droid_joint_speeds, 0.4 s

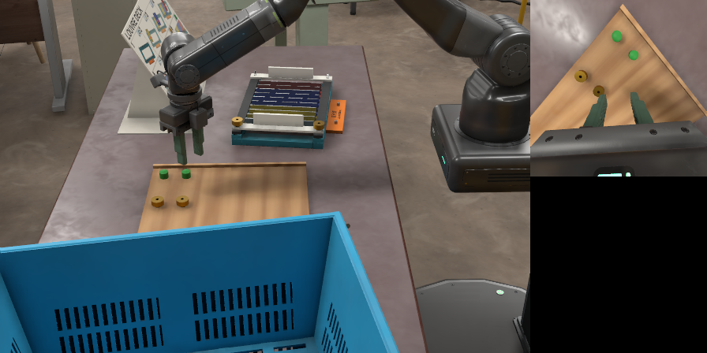R joints -12 62 56 0 62 52, 710 71 107, -1 -1 -100, -64 -77 1, 38. Torso joints 481. Base. Camera 516 1531 951, 2 -85 -53, -100 -1 -2

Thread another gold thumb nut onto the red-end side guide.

[-0.13, 0.23, -0.22, 0.00, -0.02, -0.48, 0.65, 0.000, 0.000, 0.000, 0.000]
